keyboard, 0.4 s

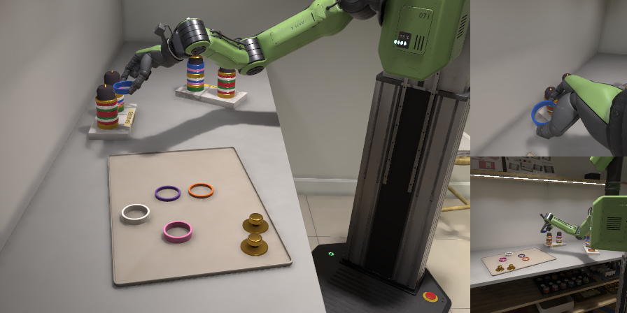R -255 470 1256, -56 77 -31, -49 0 87, 36, tips 16 11 125, 14 81 126, 6 44 68, -10 41 61. Base. Camera 1450, 2 47 88, 100 -5 0

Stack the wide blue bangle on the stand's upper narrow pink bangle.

> a32 r9 w80 e16 j1 x15
